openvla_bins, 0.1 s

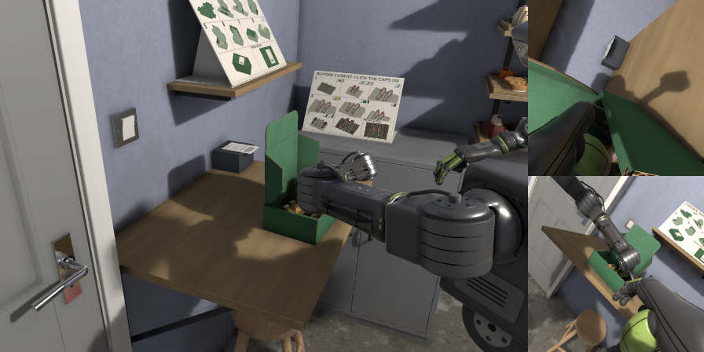R 505 24 1099, -36 85 39, -93 -35 -8, 72, tips 15 3 124, 24 90 126, 6 90 125, -10 40 66, -22 39 59. L 112 82 1225, -49 83 26, 63 55 -55, 30, tips 10 -20 124, 24 -66 126, 7 -64 125, -10 -43 56, -22 -42 51. Base. Camera 1515, 1 -91 -41

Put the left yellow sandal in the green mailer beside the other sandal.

128 128 128 128 128 128 191 128 128 128 128 128 128 128 128 128 128 128 128 128 128 128 128 128 128 128 128 128 40 125 136 130 128 123 130 129 124 130 128 128 128 128 128 128 128 128 128
